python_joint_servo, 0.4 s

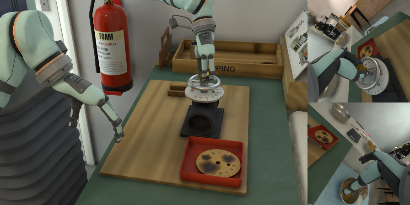R joints 31 32 -20 131 76 -139 97, 427 -178 236, 0 0 -100, 100 0 0, 81, tips 13 -10 103, 18 89 104, 3 90 105. L joints 48 58 -45 89 106 -66 -11, 526 224 170, 0 0 -100, -52 85 0, 18, tips 18 -24 104, 18 -54 105, 3 -55 104. Torso joints 312. Base. Camera 742 -618 599, -35 79 -51, 92 38 -5
right.servo_j([0.536, 0.552, -0.348, 2.284, 1.331, -2.434, 1.685])
right.gripper.move(0.081)
right.move_thumb(0.013, -0.010, 0.103)
right.move_index(0.018, 0.089, 0.104)
right.move_middle(0.003, 0.090, 0.105)
left.servo_j([0.844, 1.007, -0.791, 1.556, 1.847, -1.147, -0.193])
left.gripper.move(0.018)
left.move_thumb(0.018, -0.024, 0.104)
left.move_index(0.018, -0.054, 0.105)
left.move_middle(0.003, -0.055, 0.104)
torso.move(0.312)
base.move(0.000, 0.000, 0.000)

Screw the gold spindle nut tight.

right.servo_j([0.536, 0.552, -0.348, 2.283, 1.330, -2.434, 1.685])
left.servo_j([0.849, 1.005, -0.789, 1.547, 1.860, -1.156, -0.205])
left.gripper.move(0.006)
left.move_thumb(0.018, -0.023, 0.104)
left.move_index(0.018, -0.056, 0.106)
left.move_middle(0.003, -0.056, 0.104)
